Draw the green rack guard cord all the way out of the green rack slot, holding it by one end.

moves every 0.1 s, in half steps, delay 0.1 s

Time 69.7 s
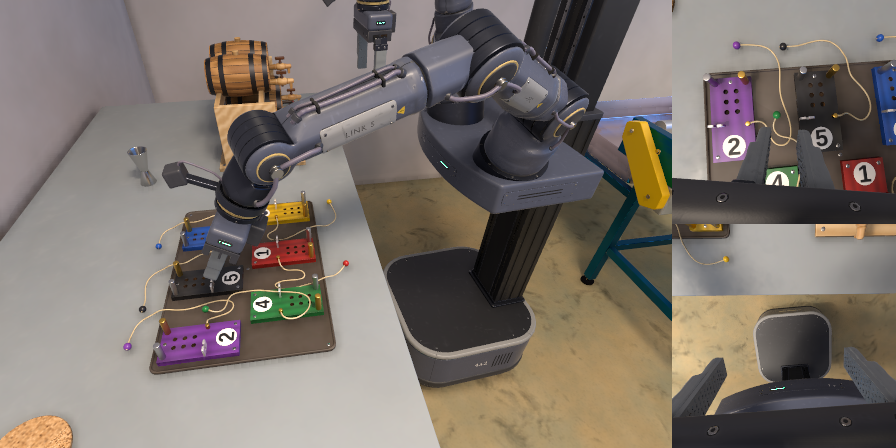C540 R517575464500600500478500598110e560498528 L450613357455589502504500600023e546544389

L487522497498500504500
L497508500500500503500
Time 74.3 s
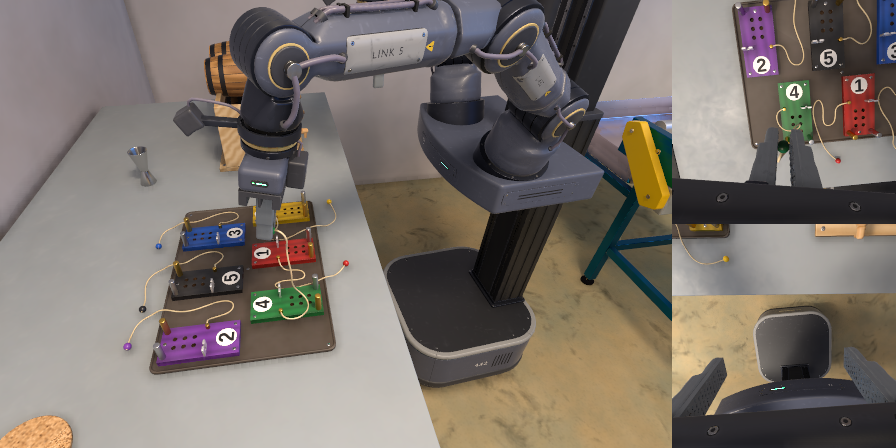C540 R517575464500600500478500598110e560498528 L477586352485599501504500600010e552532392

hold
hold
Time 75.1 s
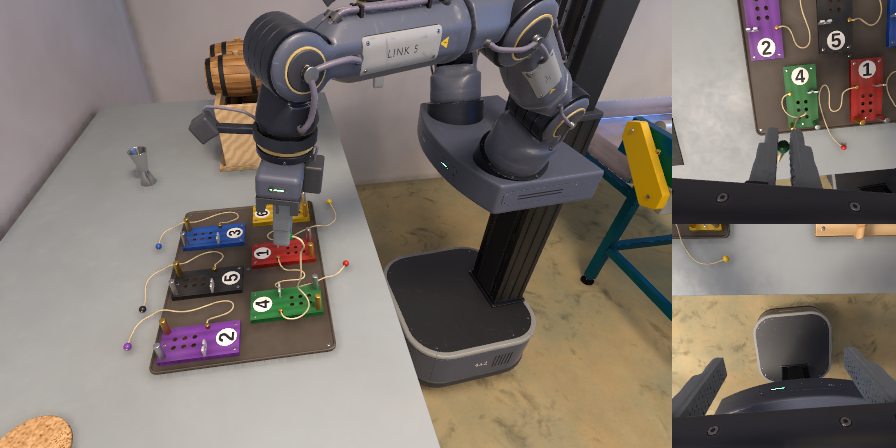C540 R518575464500600500478500598110e560498528 L486589348490600500504500600010e559528390

L591546463500500484500
L585562465501500489500
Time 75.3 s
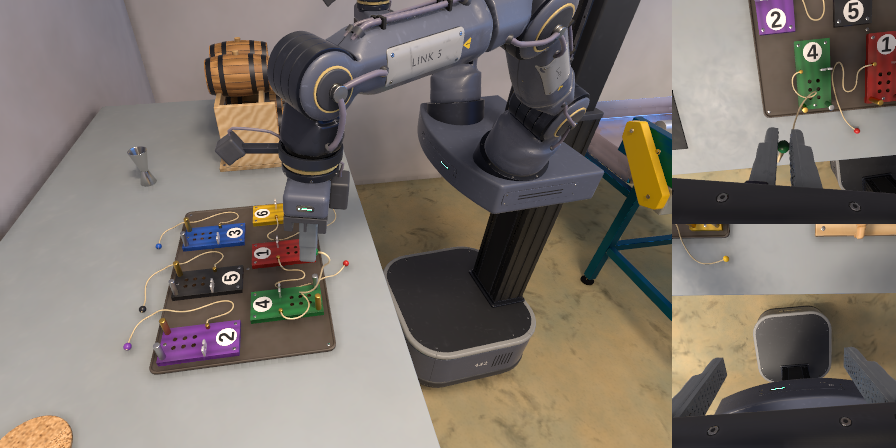C540 R518575464500600500478500598110e560498528 L495594344496600500504500600010e563526388

L569574471501500494500
L559588477
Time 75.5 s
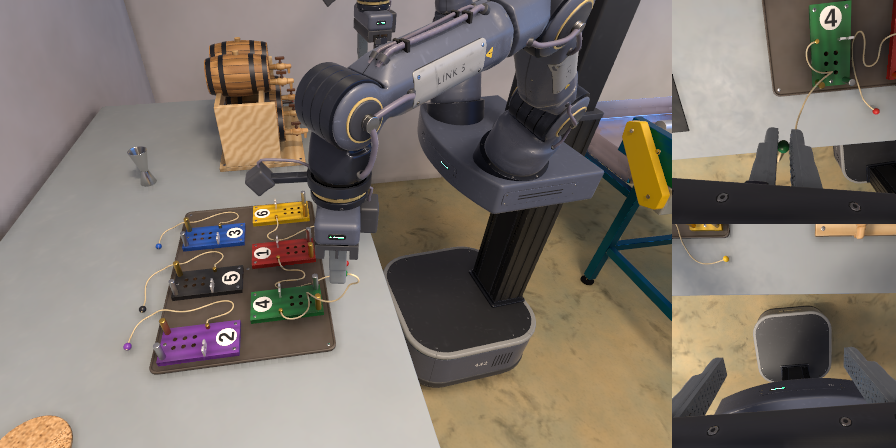C540 R518575464500600500478500598110e560498528 L504601340499600501504500600010e566526386

L548592483
L537594488
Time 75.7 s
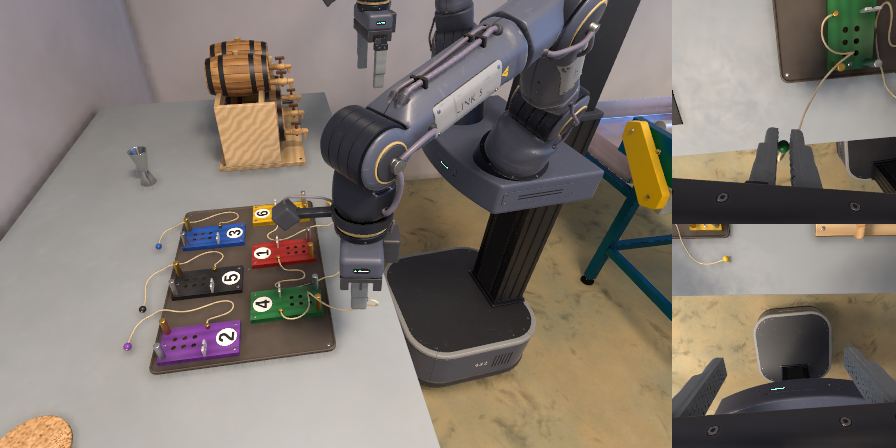C540 R518575464500600500478500598110e560498528 L510611337500600501504499600010e567528384

L525586492
L516568497
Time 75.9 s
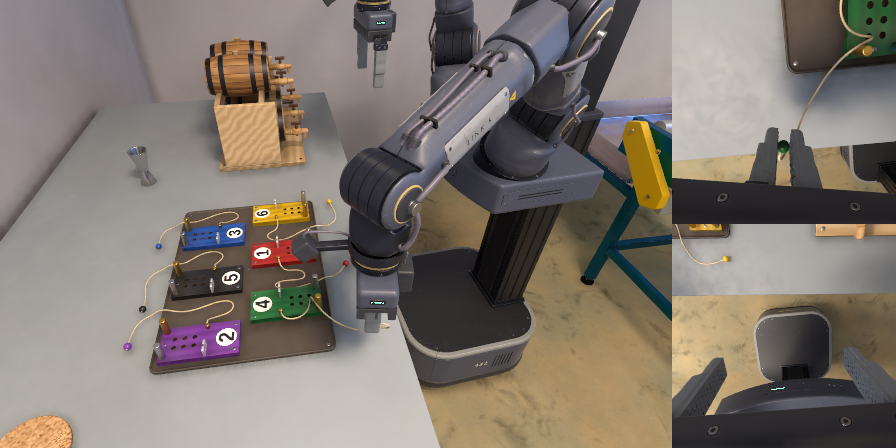C540 R518575464500600500478500598110e560498528 L513622336500600501504499600010e567530381

L510548499
L503534500
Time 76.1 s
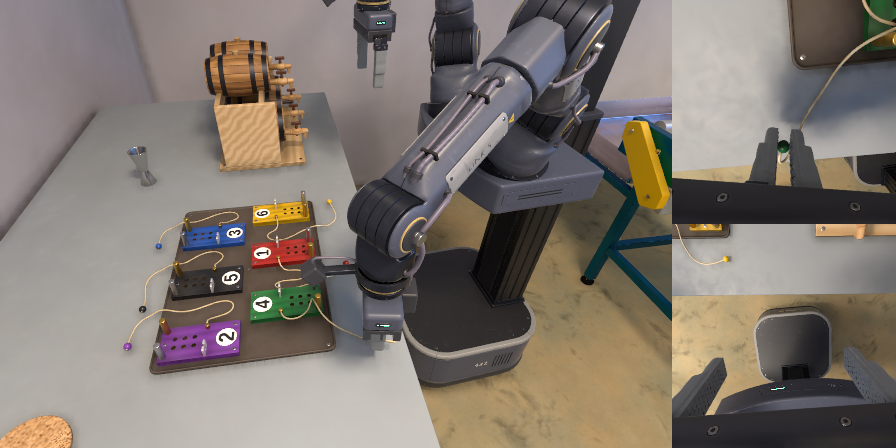C540 R517575464500600500478500598110e560498528 L514629335500600501504499600010e566533380

L501526502498500501518
L501514502
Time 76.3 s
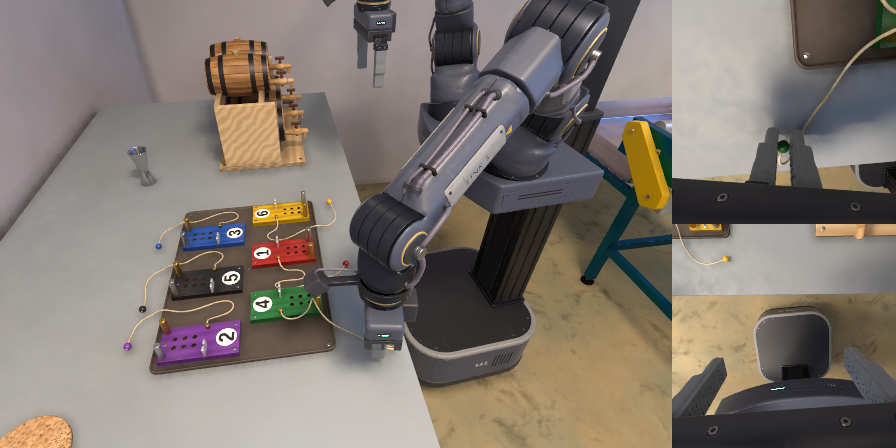C540 R518575464500600500478500598110e560498528 L514633335500600500504500600010e566534379

hold
hold
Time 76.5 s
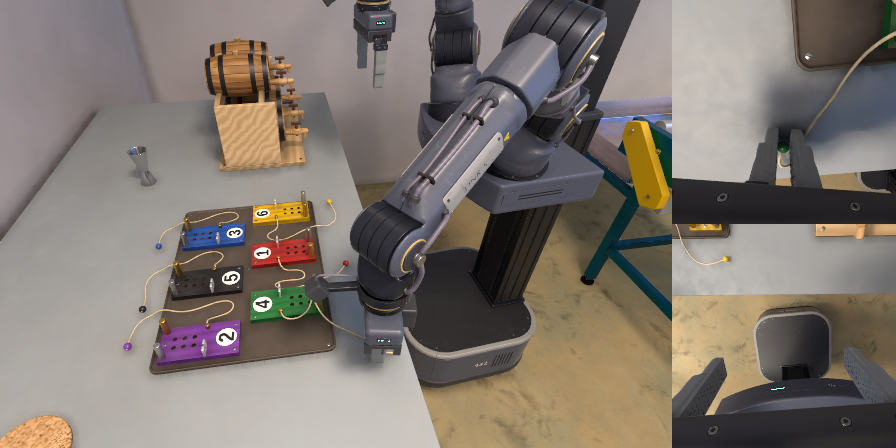C540 R518575464500600500478500598110e560498528 L515634335500600500504500600010e566534379

hold
hold
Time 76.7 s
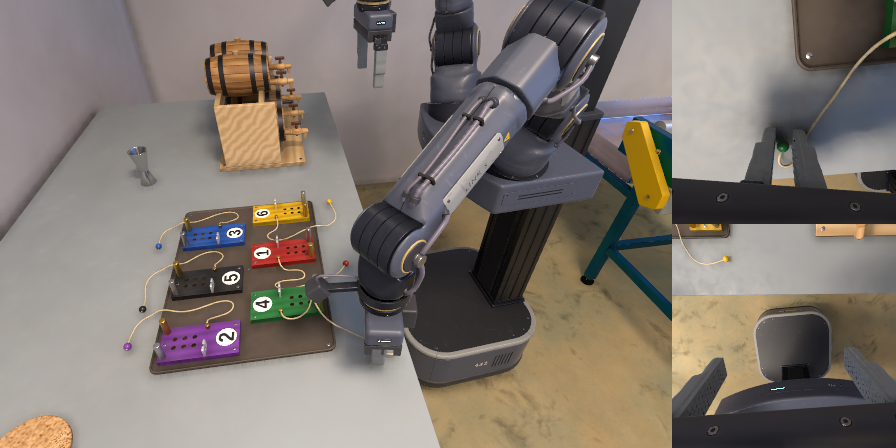C540 R518575464500600500478500598110e560498528 L515634335500600500504500600028e566534379

hold
hold
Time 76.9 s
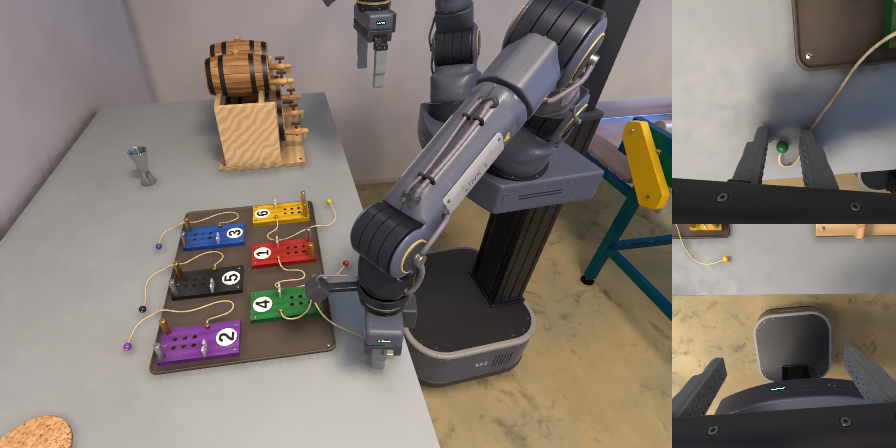C540 R518575464500600500478500598110e560498528 L515634335500600500504500600028e566534379

L503482503
L505462506500500500505
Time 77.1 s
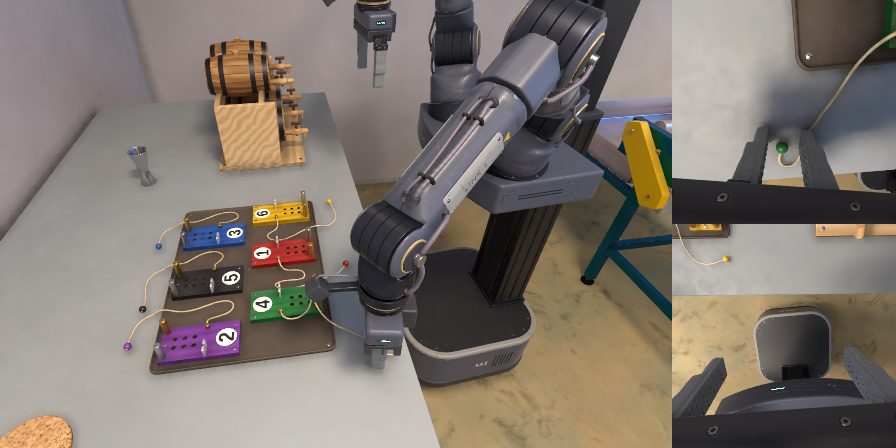C540 R518575464500600500478500598110e560498528 L515634335500600500504500600028e566533379

L506438510
L510418515500500500534
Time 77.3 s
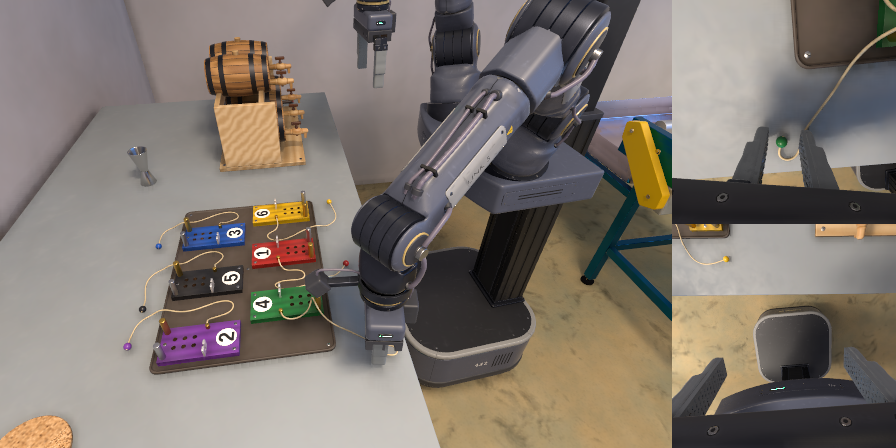C540 R518575464500600500478500598110e560498528 L515629336500600500504500600028e568530381

L519406523
L528402531500500500540
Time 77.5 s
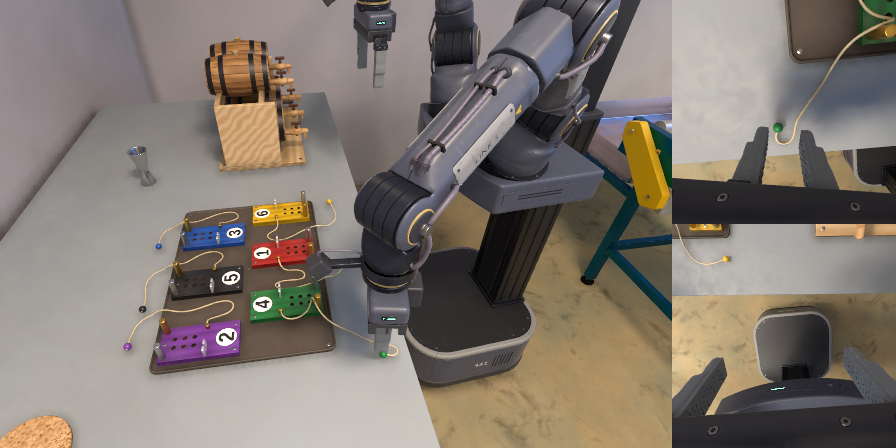C540 R517575464500600500478500598110e560498528 L516619337499600500504500600031e572524384

L534414537500500500540
L532426538500500500540
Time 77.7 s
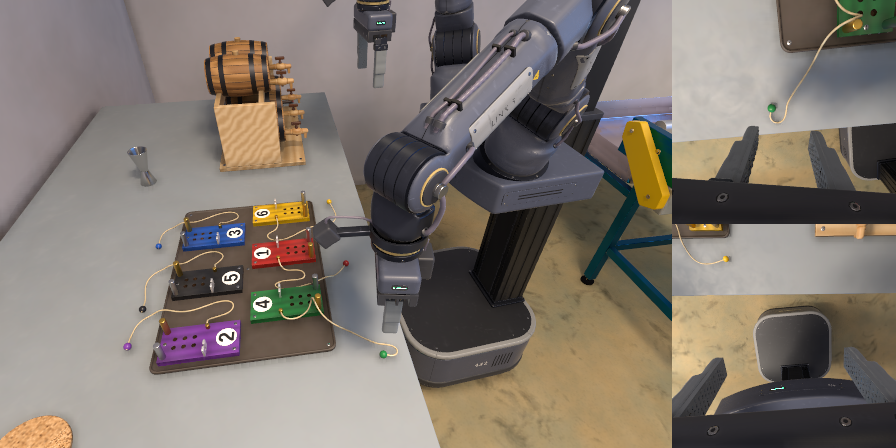C540 R518575464500600500478500598110e560498528 L519609340499600500504501600060e577518388

L527446532502500499540
L516464523502500499528
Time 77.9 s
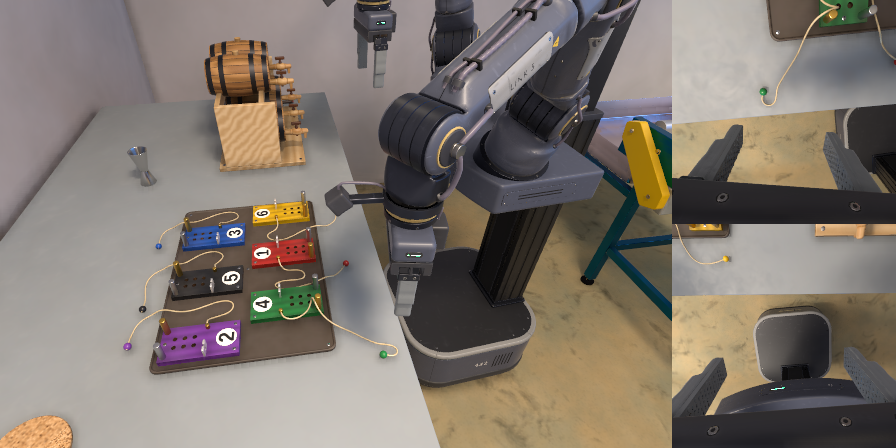C540 R518574464500600500478500598110e560498528 L523602344499600499504501600089e581514391

L510482512
L504494505
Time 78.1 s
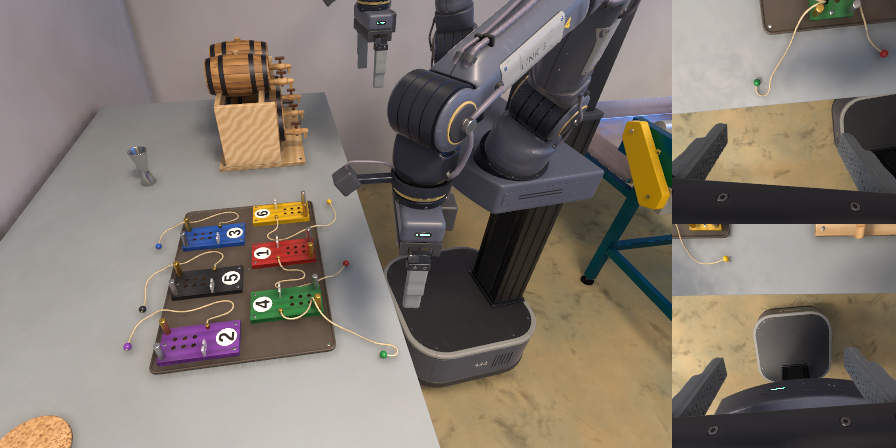C540 R518575464500600500478500598110e560498528 L524599346500600500504500600110e582513392

hold
hold
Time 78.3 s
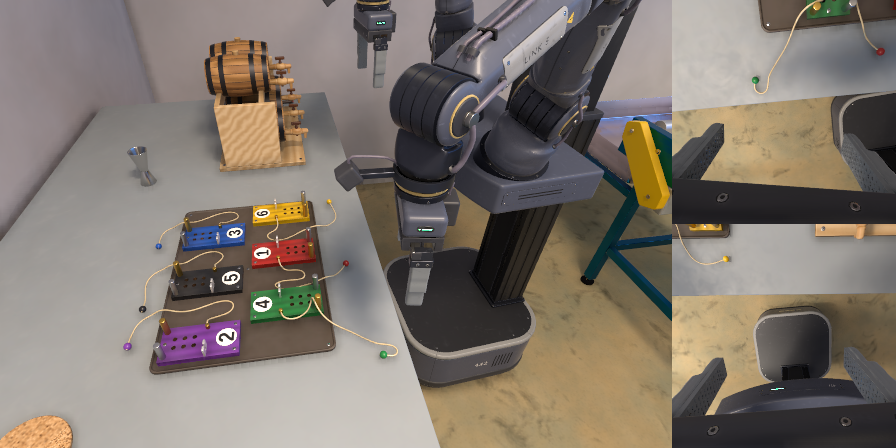C540 R518575464500600500478500598110e560498528 L524599346500600500504500600110e582513392

hold
hold
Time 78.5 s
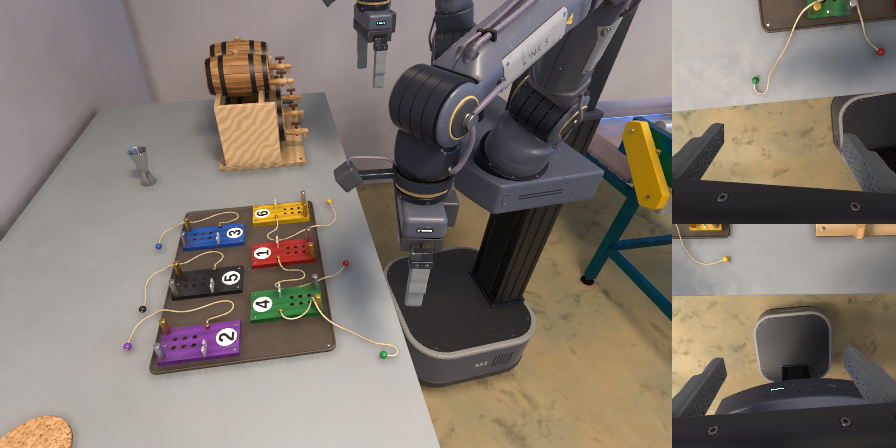C540 R518575464500600500478500598110e560498528 L524599346500600500504500600110e582513392

hold
hold
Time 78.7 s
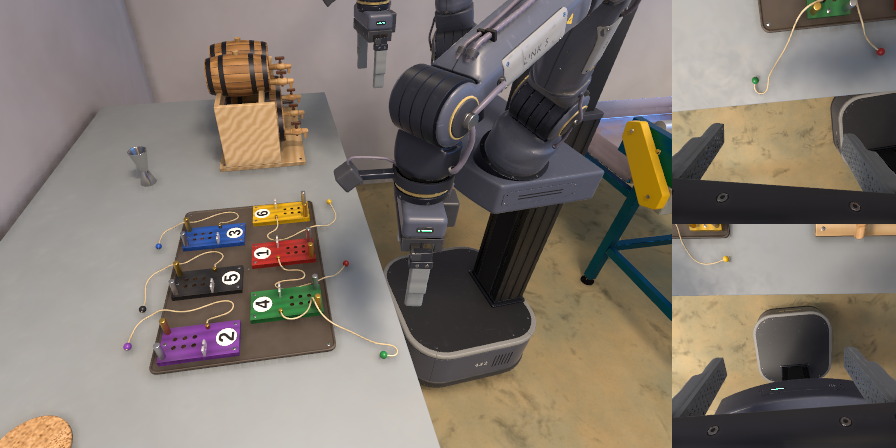C540 R518575464500600500478500598110e560498528 L524599346500600500504500600110e582513392

hold
hold
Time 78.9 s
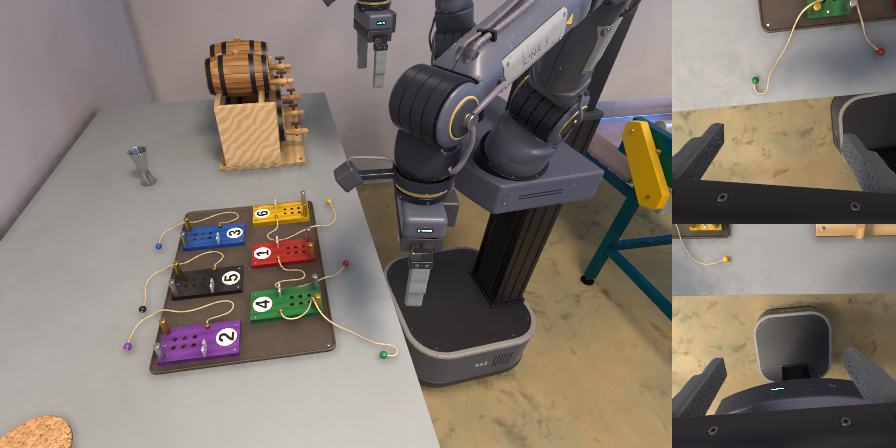C540 R518575464500600500478500598110e560498528 L524599346500600500504500600110e582513392

hold
hold
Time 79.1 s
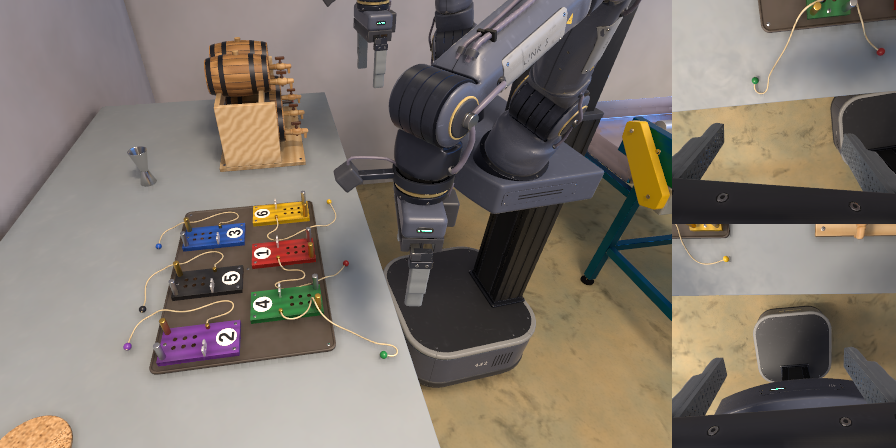C540 R518575464500600500478500598110e560498528 L524599346500600500504500600110e582513392

hold
hold
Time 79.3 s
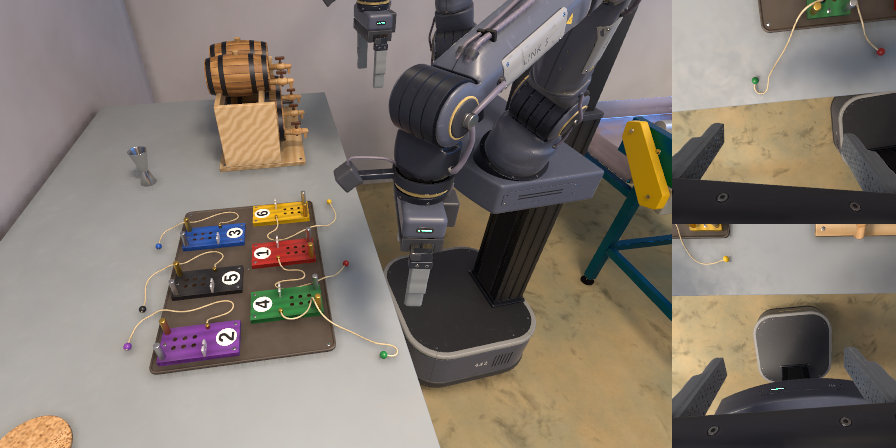C540 R518575464500600500478500598110e560498528 L524599346500600500504500600110e582513392

hold
hold
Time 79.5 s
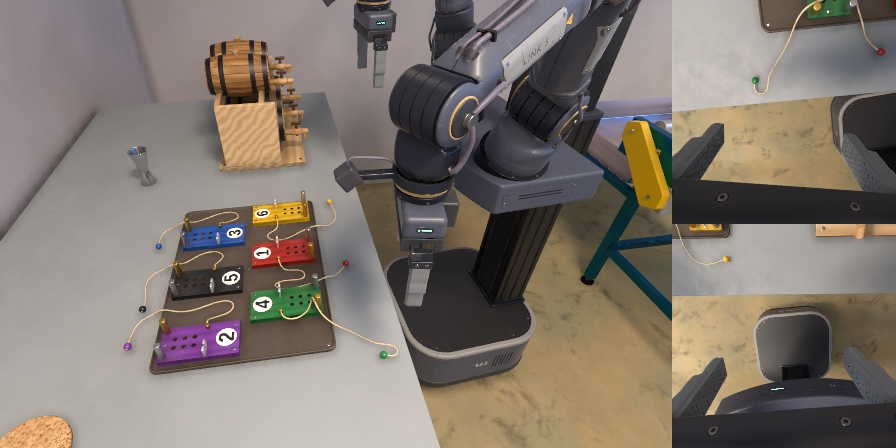C540 R518575464500600500478500598110e560498528 L524599346500600500504500600110e582513392

hold
hold
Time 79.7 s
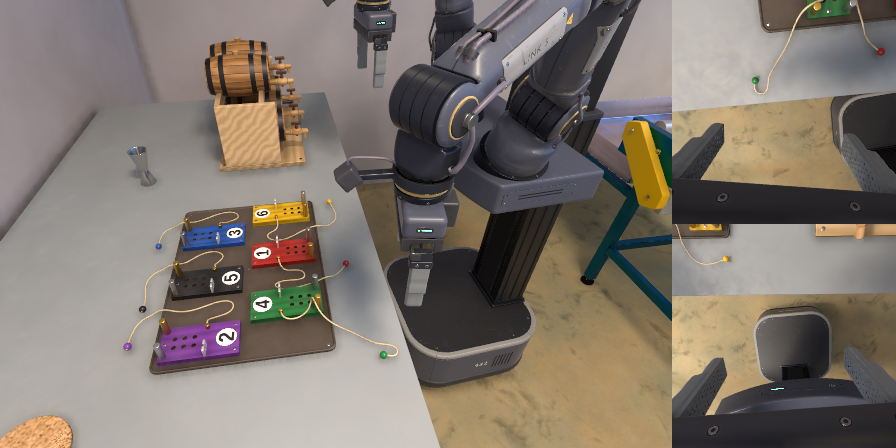C540 R518575464500600500478500598110e560498528 L524599346500600500504500600110e582513392

done
